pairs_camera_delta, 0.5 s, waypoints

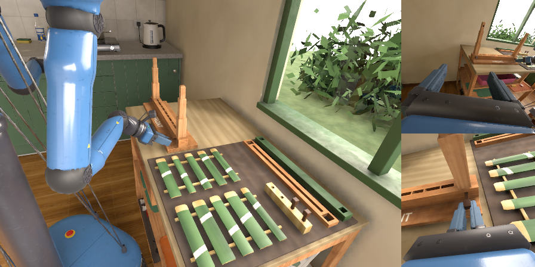R -144 32 982, 71 36 60, 40 50 -77, 15. L -675 -341 1286, 97 13 20, 11 52 -85, 94. Base. Camera 589, 7 -85 -52

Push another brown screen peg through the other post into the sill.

R: position x=+12 y=-2 z=+5 rotation rx=+0.2 ry=+0.6 rz=-0.1 grip=-15 | L: position x=+0 y=-1 z=+1 | base forward=+0 left=+0 turn_left=+0.0
